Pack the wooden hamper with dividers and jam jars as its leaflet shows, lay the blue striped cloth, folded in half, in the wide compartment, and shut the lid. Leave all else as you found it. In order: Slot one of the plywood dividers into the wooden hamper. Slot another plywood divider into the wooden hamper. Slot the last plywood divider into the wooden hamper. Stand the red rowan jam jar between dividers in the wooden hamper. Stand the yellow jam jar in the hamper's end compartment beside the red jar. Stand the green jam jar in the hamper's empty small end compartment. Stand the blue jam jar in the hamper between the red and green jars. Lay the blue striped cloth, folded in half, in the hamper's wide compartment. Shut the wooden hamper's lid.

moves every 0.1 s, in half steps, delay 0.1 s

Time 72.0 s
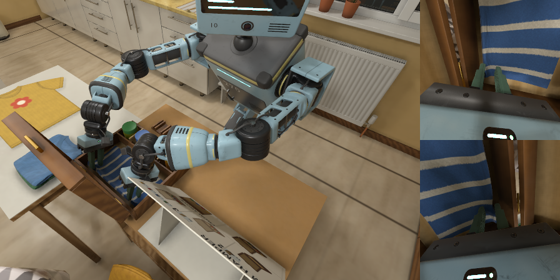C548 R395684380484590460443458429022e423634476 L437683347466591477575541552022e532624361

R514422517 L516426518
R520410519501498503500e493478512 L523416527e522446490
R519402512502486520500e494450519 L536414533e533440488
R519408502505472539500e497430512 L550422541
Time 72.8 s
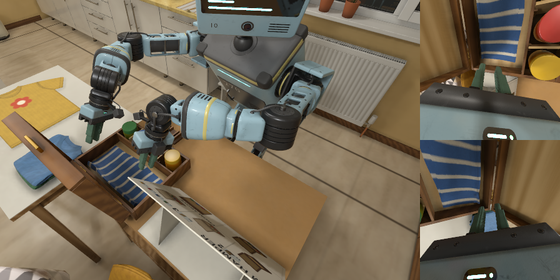C548 R403649383463583458479449417022e421616482 L453654359466591477575541552028e546604354

R516412474510462552540 L603482508502514486540
R510414463510462552540 L608496497503516484540e577488472
R504416445510462552540 L609504490503516484538
R498420434508464551532 L608508488503516482500
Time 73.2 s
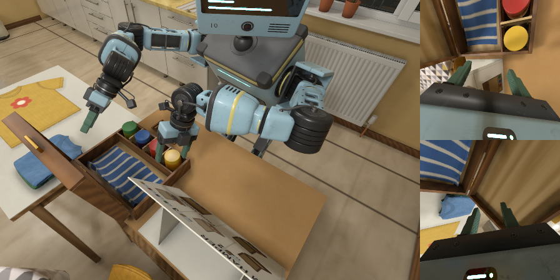C548 R406630377447568450523454414053e424606480 L474649362472594480582534545086e562601348

R497424422508464551500 L608510488502516481500
R492426418507462553500 L608506488501516483500
R494428419508462551500 L605506489503516484500
R494434423507466549500 L596506489503514484500
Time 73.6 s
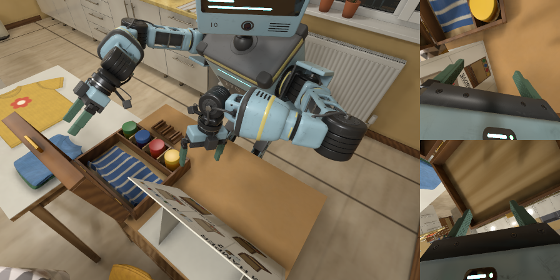C548 R405613362440549437560476423085e431600471 L497651360481597483590524535110e580602344

R496448439506474537500 L576504491501512487500e556502500
R498466460504482526500 L551502494501508492500
R497482481501490513500 L525502498
hold
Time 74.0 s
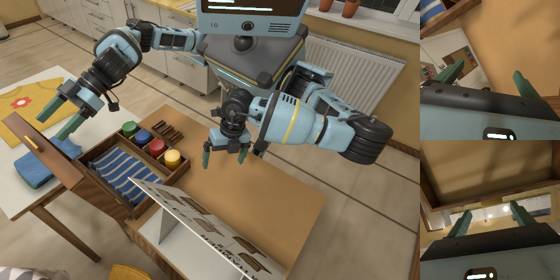C548 R404602349441536427577499437085e437598464 L513651358488598486595516527110e593604343

R498502499 L500500500501500498500
hold
hold
R491506490
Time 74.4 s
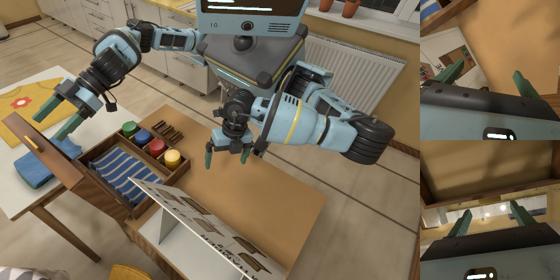C548 R404601348442534426578500438085e437598463 L514652358489598487595514527110e594604343

R480510476
R473514467
R471514466
R477512473
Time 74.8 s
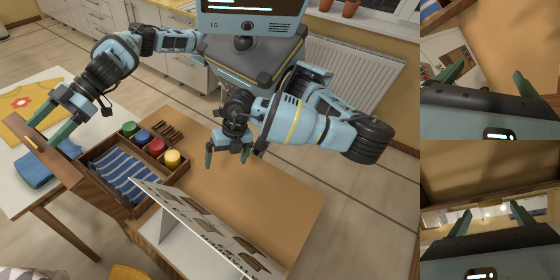C548 R400603343442534426578500438085e440600459 L514652358489598487595514527110e594604343

R486508483500500500469
R491502492
R493502495
hold
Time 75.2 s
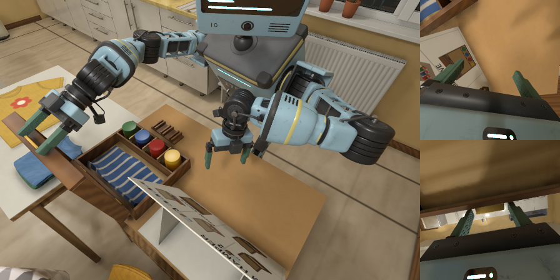C548 R397605339442534426578500438068e445603453 L514652358489598487595514527110e594604343

hold
hold
R496502498500502500494
hold
hold
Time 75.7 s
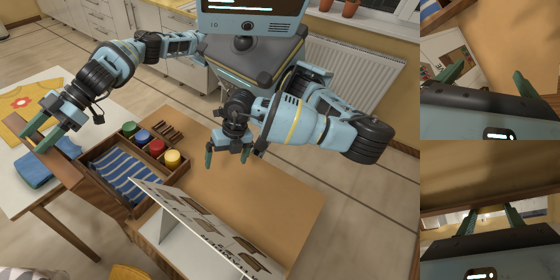C548 R397605339442534426578500438060e445603452 L514652358489598487595514527110e594604343

R511496516503500499500
R528492536506500496500
R545490561509500493500
R560492578512498492500
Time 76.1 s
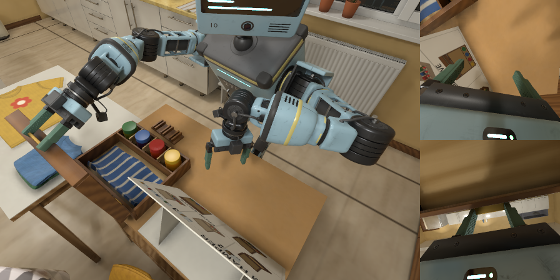C548 R399604342442536427578499437060e442601456 L514652358489599487595514527110e594604343

R566500585512498492500
R566508585515498491500
R564518584515498491500
R564526584515500491500e478478560
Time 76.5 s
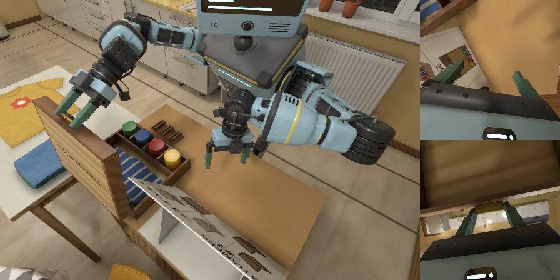C548 R413603359445545430578499437060e433594472 L514652358489598487595514527110e594604343

R564536584516500489500e482482556
R563544582516498489500
R560554578516498489500
R555560574515500491500
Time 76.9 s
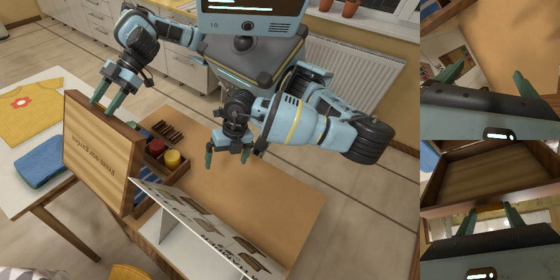C548 R427609377448555434578499437060e429591484 L515652358489599487595514527110e594604343

R552570571515500491500
R550578565516500489500
R545584561516500489500e488514517
R542590555516500489500e488516512
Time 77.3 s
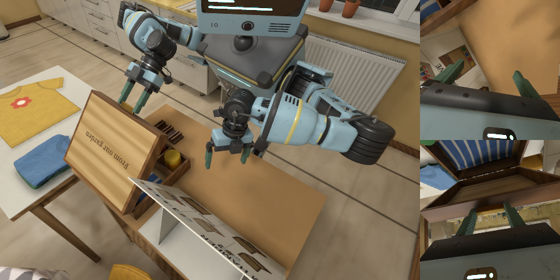C548 R439622392452564440578499438060e425593491 L515651358489598487595514527110e594604343

R538596549516500489500e487524505
R533600545514500488500e487532501
R527602538513498490500e486538496
R521598531513500490500e489538491
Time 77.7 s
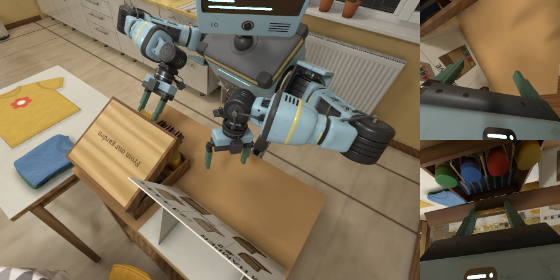C548 R448642403457573446578500437060e423597492 L515652358489598487595514527110e594604343

R515584522510500491500
R509566515507498494500
R505552509506498496500
R502544505506498496500
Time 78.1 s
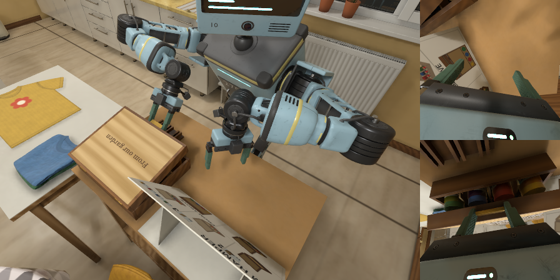C548 R452659409461578452578500437060e421605490 L515652358489598487595514527110e594604343

R500534504504498495500
R499526502
R497520501502498496500
R497516501
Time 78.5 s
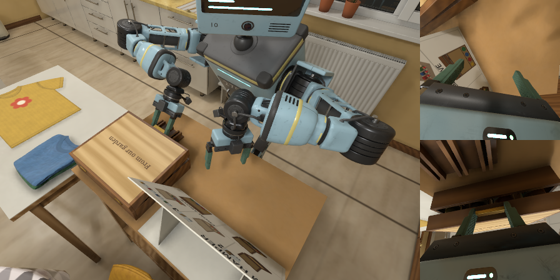C548 R453666410463581454578500437060e420609489 L515652358489598487595514527110e594604343

R497512501
R496510498501498498500
R496508498
R496508498
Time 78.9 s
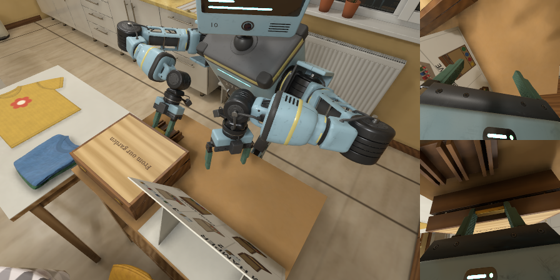C548 R453669410464581455578500437060e420610488 L515652358489598487595514527110e594604343

hold
hold
hold
R498500499501498498520
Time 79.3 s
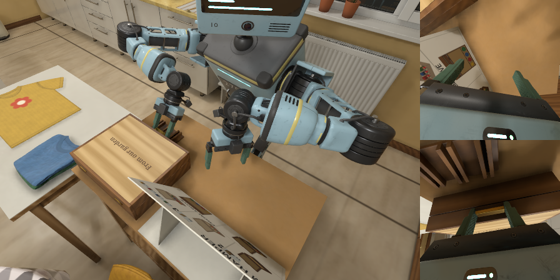C548 R453670410464582455578500437060e420611488 L515652358489598487595514527110e594604343

hold
hold
R501500498
hold
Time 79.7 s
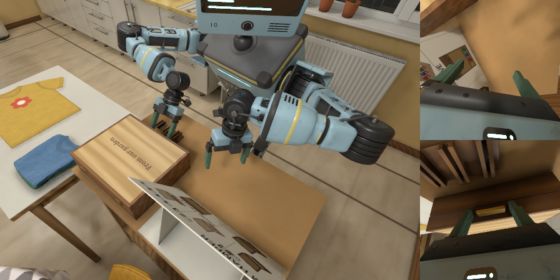C548 R453670410464582455578500438080e420611489 L514652358489598487595514527110e594604343

hold
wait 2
R506484507
R512468518502500501510
R514454539509500495500
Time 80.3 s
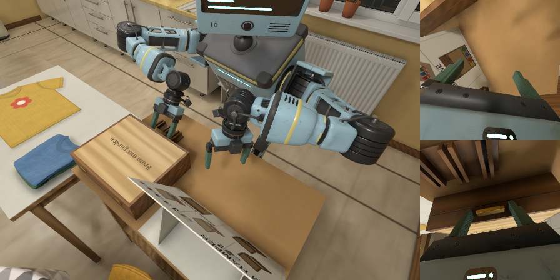C548 R454669411465582455578500438080e420610489 L514652358489598487595514527110e594604343

R511448555514500488500e501460544
R508450567521500483500
R504458567524500480500
R503468554521500483500
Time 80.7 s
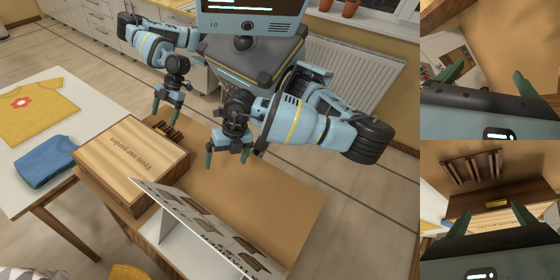C548 R456659421471588463578500438090e420603497 L514651358489598487595514527110e594604343

R501478538516500489500
R501490518
hold
R500500500501502498500
